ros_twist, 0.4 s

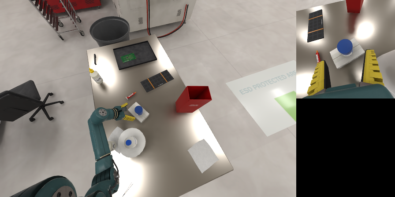R 165 285 165, 63 11 -77, 18 -98 0, 92. Base. Camera 219 55 860, 13 38 -92, 94 -33 0

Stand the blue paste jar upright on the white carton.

finished: true
